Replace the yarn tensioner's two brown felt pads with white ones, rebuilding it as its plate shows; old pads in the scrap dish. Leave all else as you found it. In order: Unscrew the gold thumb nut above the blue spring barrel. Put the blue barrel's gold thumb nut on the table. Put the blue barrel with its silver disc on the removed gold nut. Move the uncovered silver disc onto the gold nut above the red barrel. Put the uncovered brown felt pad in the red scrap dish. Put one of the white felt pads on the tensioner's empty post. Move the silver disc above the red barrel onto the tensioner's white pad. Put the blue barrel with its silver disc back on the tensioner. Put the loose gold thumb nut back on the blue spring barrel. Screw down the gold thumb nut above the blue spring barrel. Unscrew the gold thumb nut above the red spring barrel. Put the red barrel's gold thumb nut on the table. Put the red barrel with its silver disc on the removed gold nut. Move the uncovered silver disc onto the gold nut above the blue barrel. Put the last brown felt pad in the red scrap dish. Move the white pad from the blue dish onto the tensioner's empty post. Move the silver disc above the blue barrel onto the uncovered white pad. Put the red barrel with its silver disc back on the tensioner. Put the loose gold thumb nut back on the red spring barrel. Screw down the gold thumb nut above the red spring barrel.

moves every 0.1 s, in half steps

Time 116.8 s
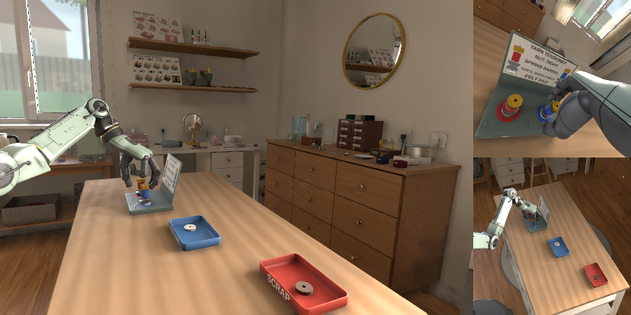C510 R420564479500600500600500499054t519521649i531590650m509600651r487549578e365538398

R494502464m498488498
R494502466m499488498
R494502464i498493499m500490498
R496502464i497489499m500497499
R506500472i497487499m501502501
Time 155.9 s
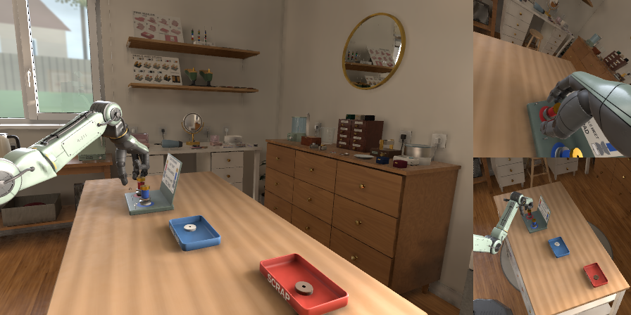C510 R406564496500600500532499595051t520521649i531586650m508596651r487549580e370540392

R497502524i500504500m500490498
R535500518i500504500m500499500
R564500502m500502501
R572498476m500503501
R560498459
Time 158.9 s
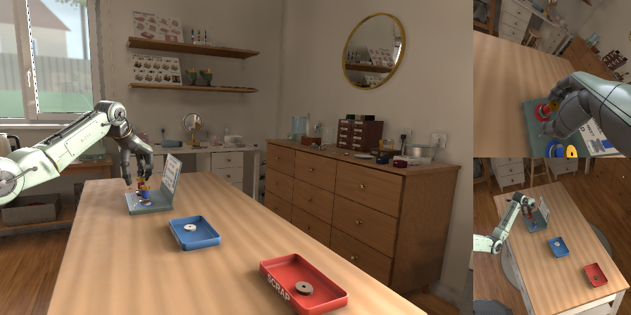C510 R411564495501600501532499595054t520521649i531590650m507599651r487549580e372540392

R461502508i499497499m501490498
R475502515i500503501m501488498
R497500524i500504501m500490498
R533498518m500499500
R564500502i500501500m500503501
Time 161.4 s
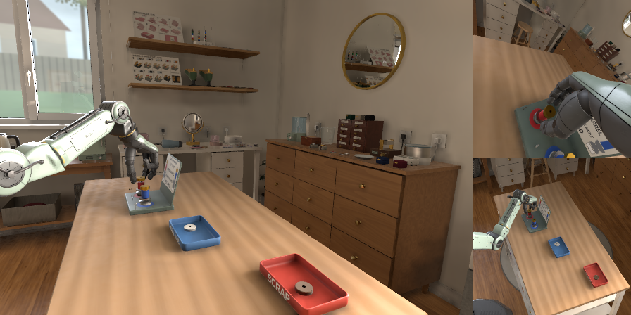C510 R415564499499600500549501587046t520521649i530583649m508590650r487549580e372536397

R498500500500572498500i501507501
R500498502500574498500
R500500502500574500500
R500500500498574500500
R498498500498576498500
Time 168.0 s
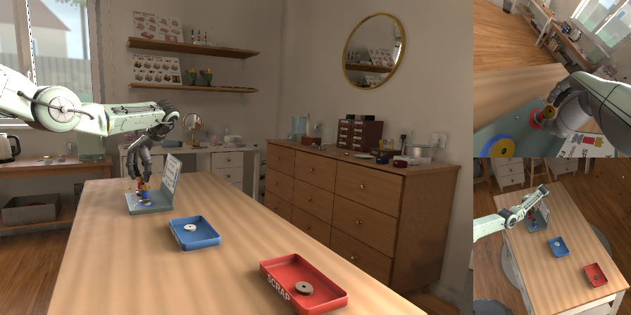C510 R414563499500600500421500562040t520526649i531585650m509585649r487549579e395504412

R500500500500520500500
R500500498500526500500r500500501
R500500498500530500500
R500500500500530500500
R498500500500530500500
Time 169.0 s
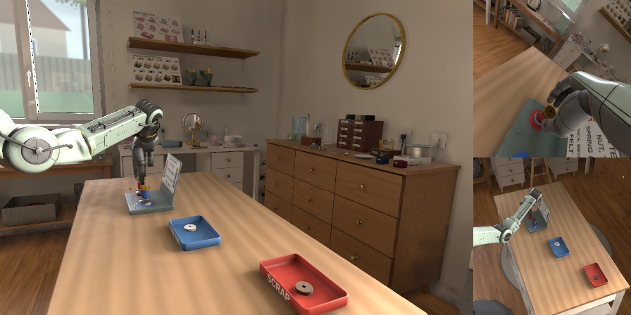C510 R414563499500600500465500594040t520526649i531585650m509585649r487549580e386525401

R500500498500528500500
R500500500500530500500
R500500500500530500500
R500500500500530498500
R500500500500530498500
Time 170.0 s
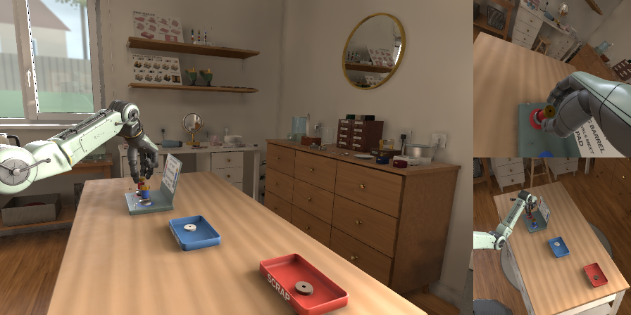C510 R415564499499600500519500598040t520526649i531585650m509585649r487549580e376535396

R500500500500528498500
R500500500500530500500
R500500500500530500500
R500500500500530498500
R498500498500530498500
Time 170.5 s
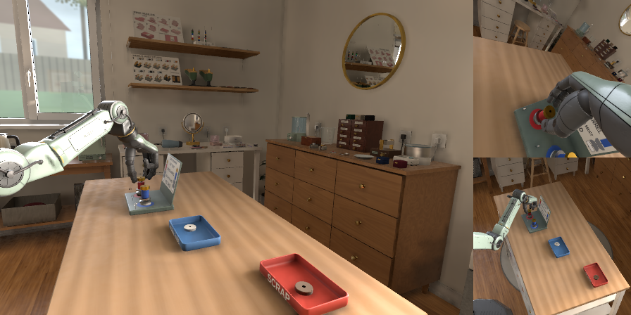C510 R415564499500600500546500589040t520526649i531585650m509585649r487549580e372536397

R498500500500530500500
R500500500500530500500
R500500500498530500500
R500500500498530500500
R500498500500530500500
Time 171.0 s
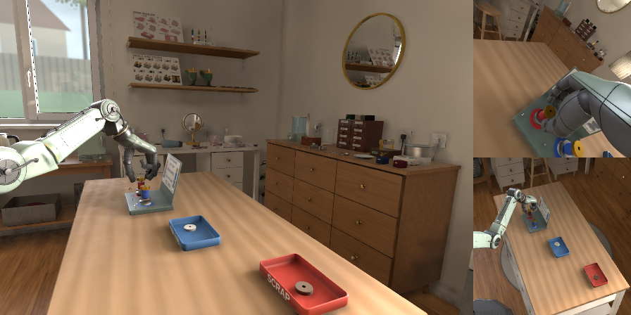C510 R414564499499600500572501569040t520526649i531585650m508585649r487549580e368536399

R500500500500528498500
R500500500500530498500
R500500500500530500500
R500500500498530500500
R500500500498530500500
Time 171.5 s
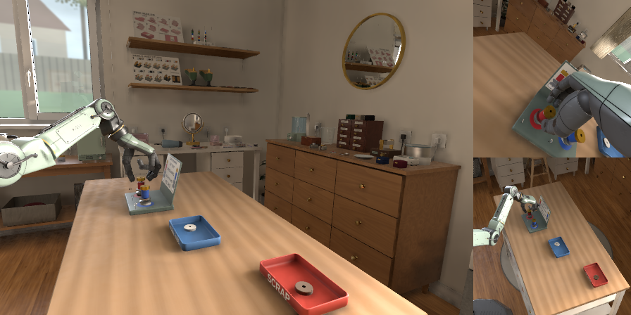C510 R414564499500600500588500548040t520526649i531585650m508585649r487549580e366533403

R498498500500528500500
R498498500500528500500
R500500500500530500500
R502500500500530498500
R500500500498530500500
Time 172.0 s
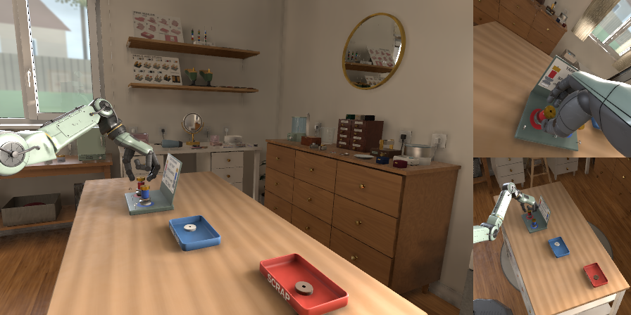C510 R415564499500600500598500519040t520526649i531585650m508585649r487549580e364528408

R498500500498530500500
R500498500500530500500
R500500500500530500500
R500500500500530500500
R500500498500526500500
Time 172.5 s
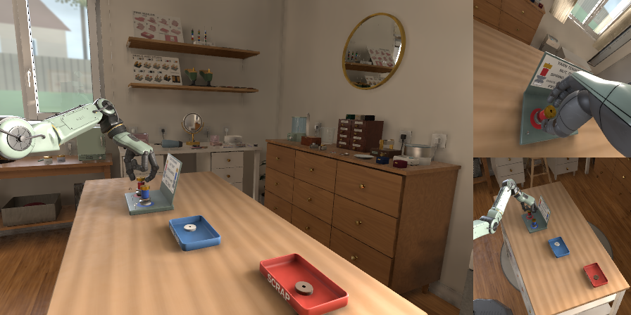C510 R414564499500600500599500489040t520526649i531585650m508585649r487549580e364520415

R500498500500522500500
R500500500498514500500
hold
hold
hold
Rt500504500i500497500m500497500
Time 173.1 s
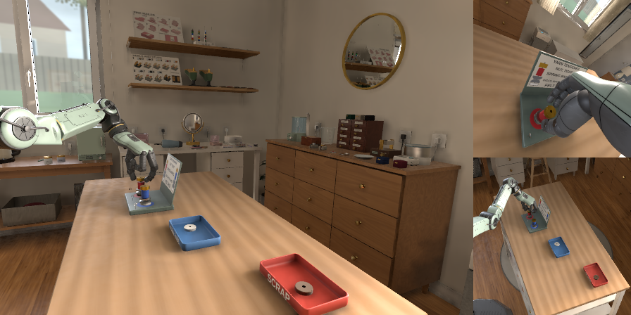C510 R414564499500600500598500478040t520526649i531585650m509585649r487549580e364515419

Rt500507500i500494500m500494500
Rt500510500i500491500m500491500
Rt500511500i500489500m500490500
Rt500502500i500499500m499500500r500500499
Rt500504498i500501499m499500499r500500497
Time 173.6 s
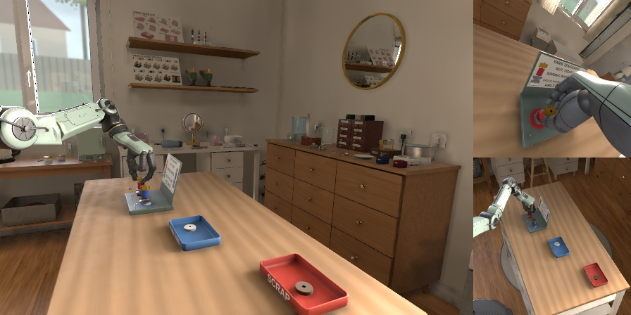C510 R414564499500600500598500478023t520534649i531576650m508577650r487549580e364515418

Rt501508497i499500499m500498498r500500496
Rt500505498i499500499m500499499
R500498498t500506499i500498500m500497500r500500497
R500496498t500507499i500497500r500500497
R500496500502488500500t500505499i500498500r500500497
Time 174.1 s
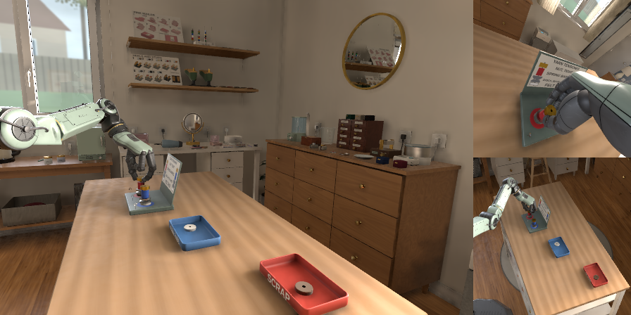C510 R414564499500600500598500479023t520535648i531577650m508577650r487549574e364515418

R500498500502462500500t500506499i500497500m500497499r500501497
R502500498500444500500r500501497
R502500498500436500500t500507498i500497499m500496498r500501497
R502500500500430500500t500508498i499497499r500501497
R502500500502426500500t501510498i499496499m500495499
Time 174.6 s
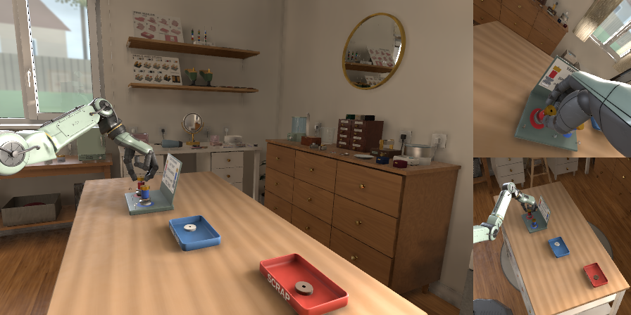C510 R414563499500600499596500530022t520535648i531576650m508577649r487550570e365530407

R500500498502424500500i499497499m500496499r500501498
R502500498502426500500
R502500500502428500500
R502498500502430502500
R502500500500430502500
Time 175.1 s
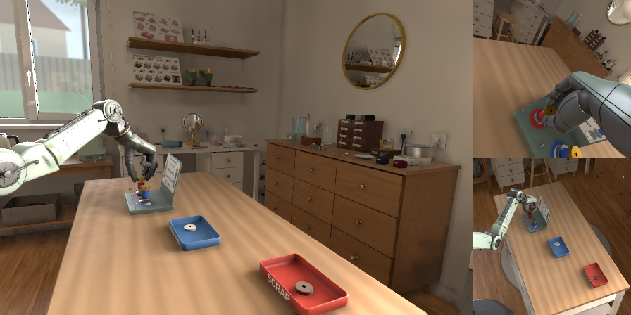C510 R414563499500600500554500584022t520535649i530576650m508576650r487551568e371537397

R502500502500430502500
R502500502502430502500
R502498500502428502500
R502498500500426502500
R502498502500428502500
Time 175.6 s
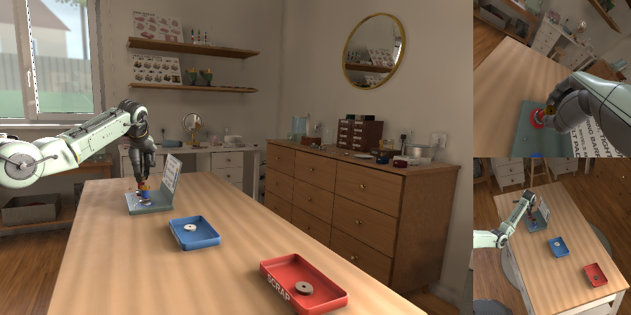C510 R414564499501600500488500599022t521535649i530576649m508576650r487551568e381531398

R500498502500430502500t499510497
R500498502500432502500
R500498502500442502500
R500498502500456502500
R500498502500462502500
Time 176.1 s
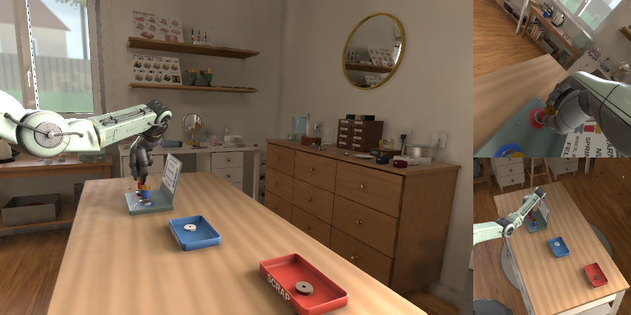C510 R414564499501600500436500577022t521535648i530576649m508576650r487551568e391515407

R500498502500462502500
R500498502500468502500
hold
hold
hold
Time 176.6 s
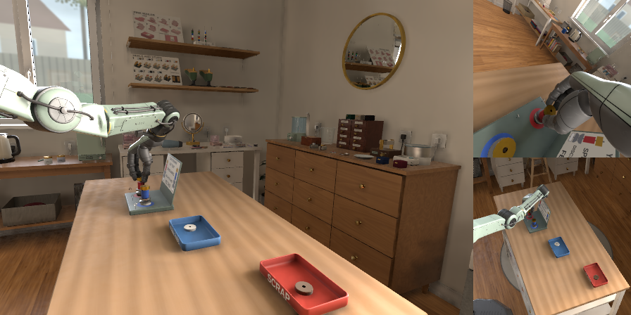C510 R414564499500600501421500561022t521535648i530576649m508576650r487551568e395504412

Rt498507498
Rt499503500i500499500m500499500
Rt500499500i500501500m500501500
hold
Ri500501500m500501500
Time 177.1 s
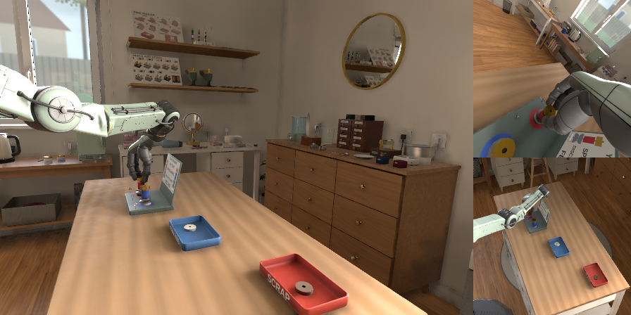C510 R414564499500600500421499561025t521533649i531577650m508577650r487551568e395504412

Rt500500499i500501500m500501500
Rt500498500i500503500m500503500
Rt500494500i500507500m500507500r500499503
Rt499493500m500507500r500499506
Rt499495500i500505500m500505500r500499506
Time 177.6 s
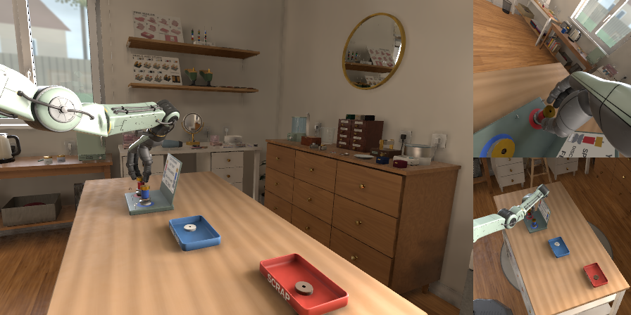C510 R414564499500600500421500561038t520527648i531584650m508584650r487550572e395503412

Rt499498500r500499507
Rm500501500r500499506
Rr500499505
R500500500500506500500
R500500500500514500500
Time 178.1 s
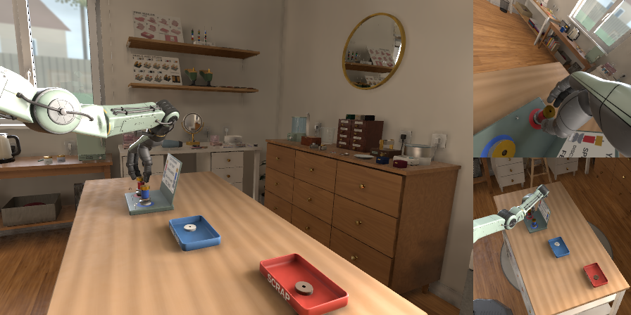C510 R414564499500600500423500564040t519526649i531586650m508586650r487549579e395505412

R500500498500522500500
R500500498500528500500
R498500498500530500500
R498500500500530500500
R500500500500530500500
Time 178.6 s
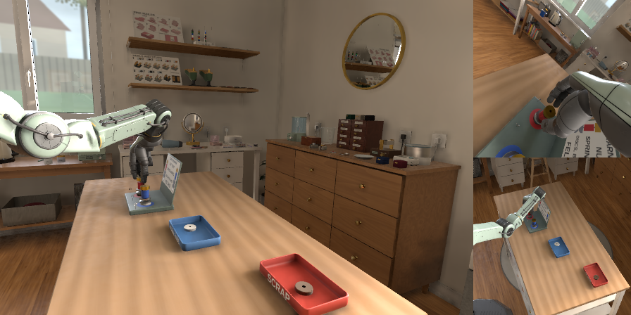C510 R414563499500600500441500581040t519526649i531586650m508586650r487549580e391517406

R500500500500530500500
R500500500500530500500
R500500500500530500500
R500500500500530498500
R500500500500528498500
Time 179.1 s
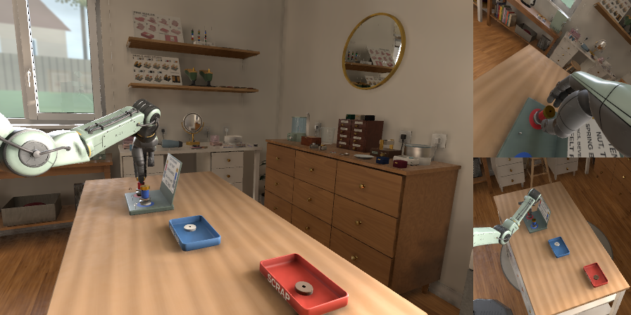C510 R414563499500600500467500594040t519526649i531586650m508586650r487549580e386526401

R500500500500528500500
R500500500500530500500
R498500500500530500500
R498500498500530500500
R500500500500530500500
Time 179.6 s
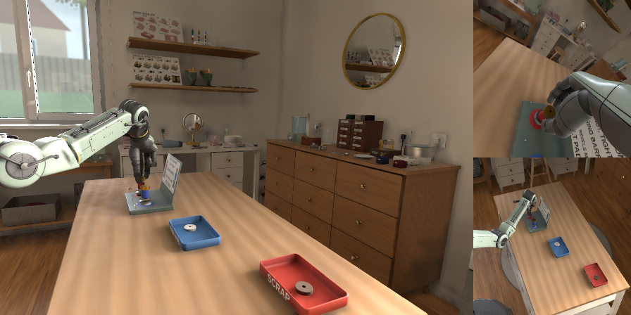C510 R414563499499600500498500600040t519526649i531586650m508586650r487549580e381532398

R500500500500530500500
R500500500500530498500
R500500500500530498500
R500500500500528500500
R498500500500528500500
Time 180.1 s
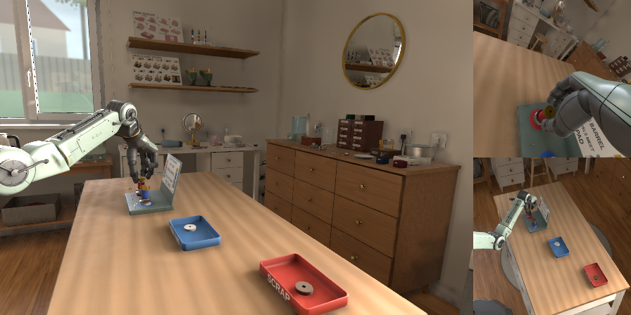C510 R414563499500600500524500597040t519526649i531586650m508586650r487549580e376535396

R500500500500530500500
R500500498498530500500
R500500500498530498500
R500500500500530498500
R498500500500530500500
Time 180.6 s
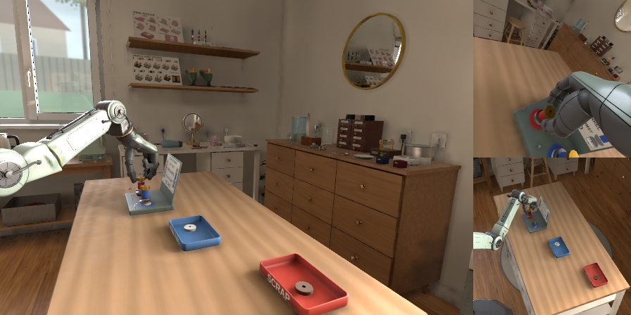C510 R414564499500600500553500585040t519526649i531586650m508586650r487549580e371536397

R498500500500530500500
R500500500500530500500
R500500500500530500500
R500500500500530498500
R500500500498528498500
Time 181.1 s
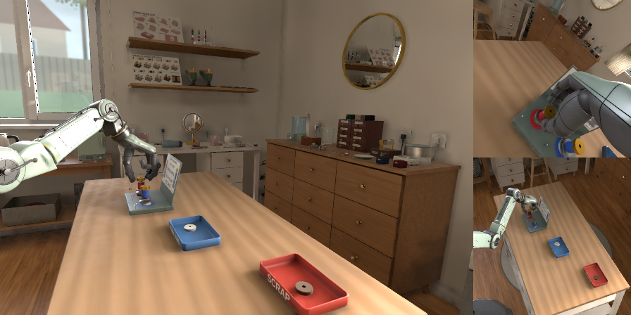C510 R414564499500600501574500567040t519526649i531586650m508586650r487549580e368536399

R500500500498528500500
R500500500500530500500
R498498500500530500500
R498498500500530500500
R500500500500530500500
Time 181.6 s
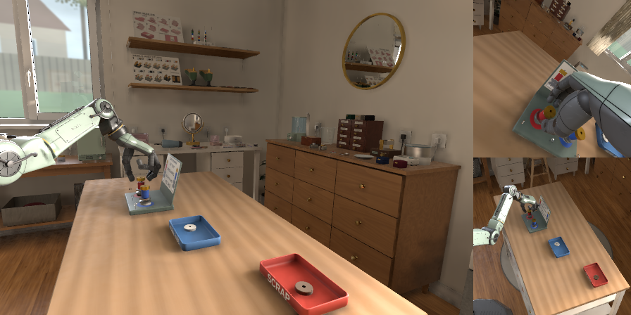C510 R414564499500600501591500541040t519526649i531586650m508586650r487549580e366533403

R500500500498530500500
R500500500498530500500
R500500500500530500500
R500500500500528500500
R500500500500528500500
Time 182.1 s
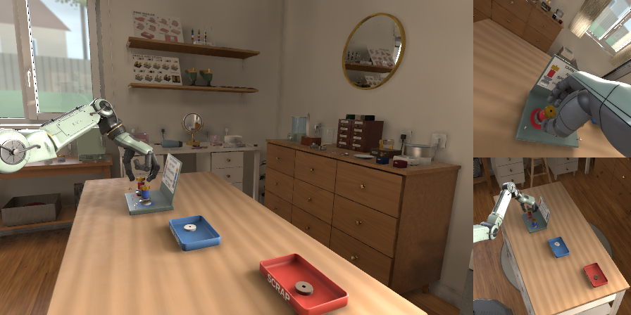C510 R414564499499600501599501514040t519526649i531586650m508586650r487549580e364527409

R500498500500530500500
R500498500498530500500
R500500500498530500500
R500500500500530500500
R500500500500524500500
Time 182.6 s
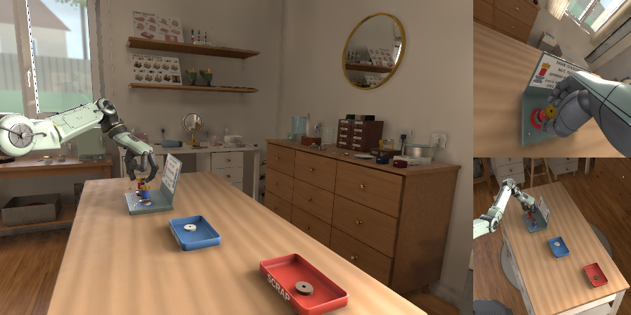C510 R414564499500600500599501487040t519526649i531586650m508586650r487549580e364519416

R500498498500518500500
R500498498500510500500
R498500500
hold
R500500500
Rt500501500m500499500
Rt500505500i500496500m500495500
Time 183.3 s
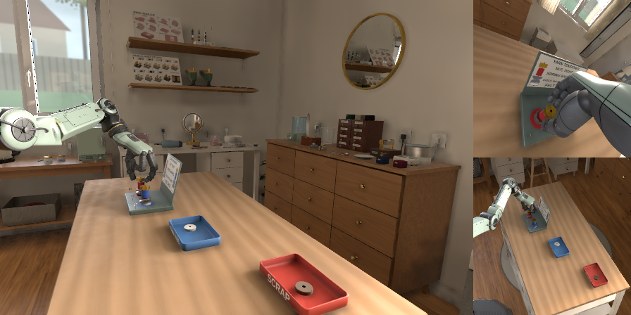C510 R414564499500600500598500478040t519526649i531586650m508586650r487549580e364516418

Rt500508500i500493500m500492500
Rt500510500i500490500m500490500
Rt500510500i500490500m500495500
Rt500499500i500496500m500495500
Rt500501499i500501500m500498499
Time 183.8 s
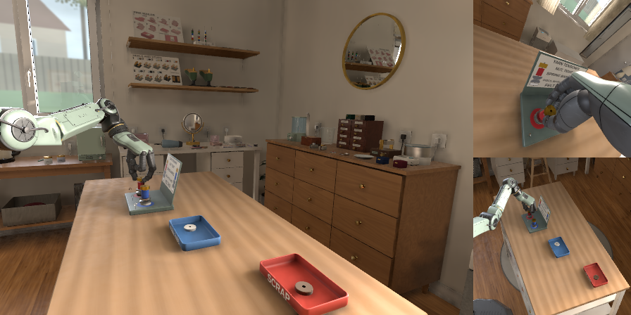C510 R414564499500600500598500479023t519534649i531576650m508577650r487549580e364516418

Rt500505498i499499499m500497498r500500499
Rt501511497i499498499m500497498r500500496
Ri499496499m500496499
Rm500495499r500500496
R500498500r500500497
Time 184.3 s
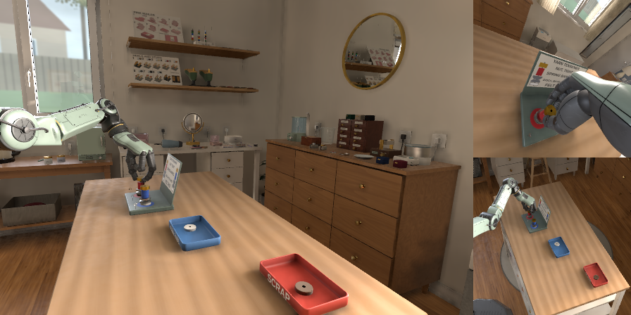C510 R414564499500600500598501479022t520535648i530576650m508576650r487549575e364516418

R500496500500498500500r500500497
R500496500498478498500i500496499r500500497
R500498500500454498500r500501497
R500500498500440500500
R502500498500432500500r500501497
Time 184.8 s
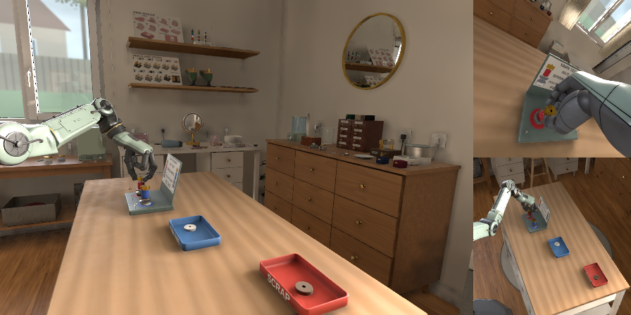C510 R414563499500600499600500508022t520535648i531576650m508576650r487550571e364525411

R502500500500428500500
R500500500500426502500
R502500500502426502500t500509498r500501498
R502500498502428500500
R500500498502428500500r499501499
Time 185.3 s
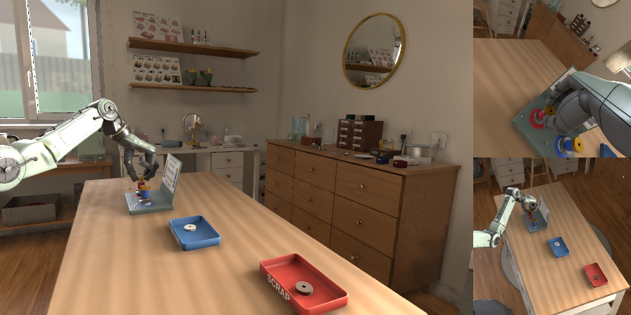C510 R414563499501600499571500571022t520535648i531576650m508576650r487551567e368536399

R500500500502430502500
R502500500500430502500
R502500500500430502500
R500500500500430502500
R500500500500428502500
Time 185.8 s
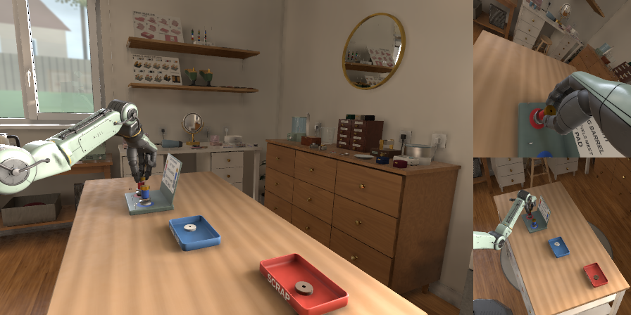C510 R414564499501600500511500599021t520535648i531576650m508576650r486551567e377534397

R502500500500428504500
R502500500500428504500
R500498500500428502500
R500498500500436502500
R500498500500450502500
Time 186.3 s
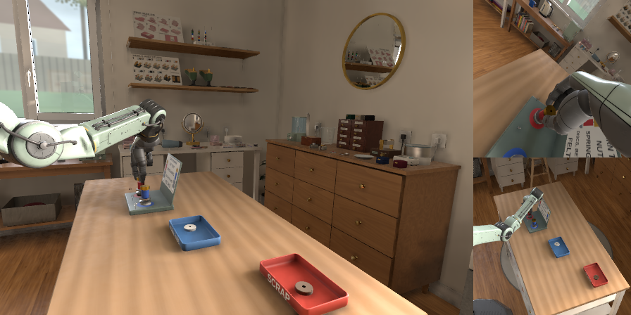C510 R414564499501600500446500584022t520535648i531576650m508576650r486551567e389520404

R500498500498460502500
R500498500498462502500
R500498502500462502500
R500498500500476500500
R500498500500492500500
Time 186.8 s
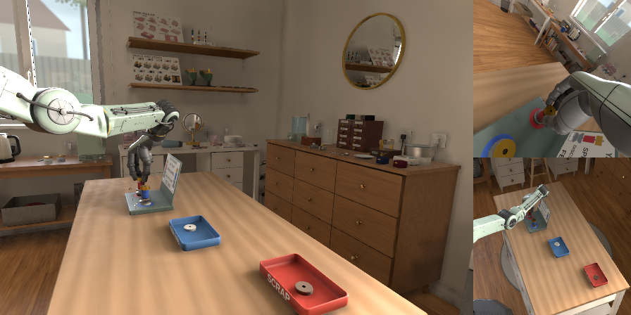C510 R414564499500600500422500563022t520535648i531576650m508576650r486551567e395504412

hold
R500498500
Rt499507498i499497499
Rt500503499i500499499m500498499
Rt500499500i500501500m500501500
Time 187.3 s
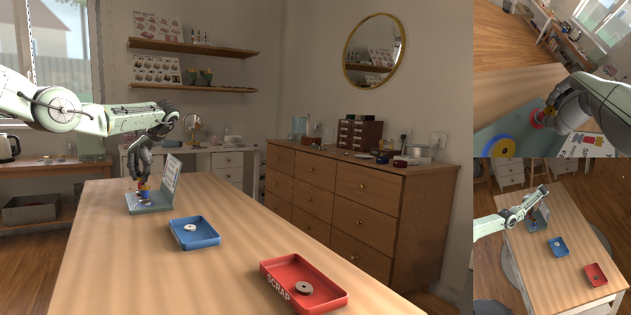C510 R414564499500600500421500561022t520534648i531576649m508576650r486551567e395504412

hold
Ri500501500m500501500
Rt500499500i500501500m500501500
Rt500498500i500503500m500503500
Rt500493500i500507500m500507500r500499502
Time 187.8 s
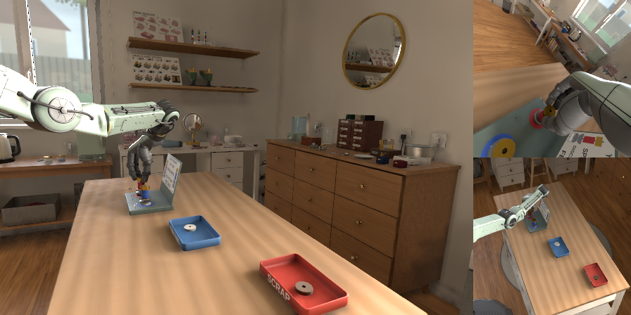C510 R414563499500600500421500562028t520532648i531579650m508579650r486551567e395504412

Ri500507500m500508500r500499506
Rt499496500i500505500r501498509
Rr501498508
Rr501499506
hold
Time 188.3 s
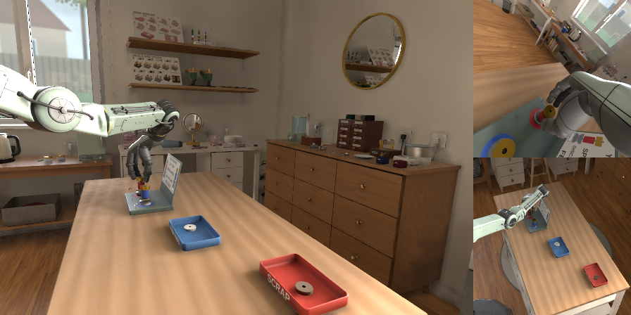C510 R414563499500600500421500562040t519526648i531585650m508586650r487548577e395504412

R500500500500506500500r500500502
R500500500500514500500
R500500498500520500500
R498500498500526500500
R498500500500530500500
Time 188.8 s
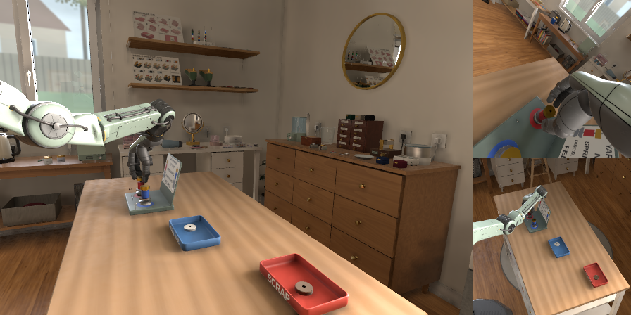C510 R414563499500600500433500575040t519526648i531585650m508586650r487548579e393512409

R500500500500530500500
R500500500500530500500
R500500500500530500500
R500500500500530500500
R500500500500530500500
